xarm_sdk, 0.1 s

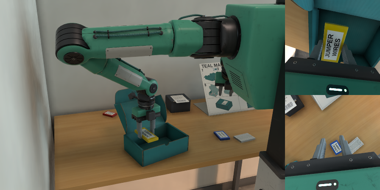R 387 28 213, 52 -15 -84, -28 -96 0, 36. L 248 415 99, 0 0 -100, 43 -90 0, 49. Base. Camera -785 533 649, 93 -9 -34, -10 -99 0
right.set_servo_cartesian([387.2, 27.9, 213.3, 179.8, -32.7, -16.3])
right.set_gripper_position(279)
left.set_servo_cartesian([248.0, 415.0, 98.9, -179.8, 0.1, 25.3])
left.set_gripper_position(379)
base.move(0.0, 0.0, 0.0)

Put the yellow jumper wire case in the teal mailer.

right.set_servo_cartesian([386.9, 28.3, 213.4, 179.8, -32.7, -16.3])
left.set_servo_cartesian([255.9, 409.8, 47.2, -180.1, 0.1, 25.6])
left.set_gripper_position(306)
